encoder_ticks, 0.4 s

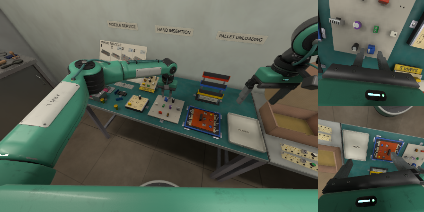R joints 112 73 -89 124 -72 104 -127, 429 -353 270, 0 0 -100, 0 100 0, 110. L joints 91 4 -104 62 97 -78 41, 684 -43 53, 0 0 -100, 29 96 0, 37. Torso joints 474. Camera 134 -1 564, 67 1 -74, 1 -100 0
3320,2878,1032,3460,1225,3231,607,110,3082,2089,868,2758,3152,1159,2519,37,474

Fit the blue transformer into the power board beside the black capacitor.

3320,2878,1032,3460,1225,3231,607,110,3066,2086,867,2749,3143,1171,2504,37,474
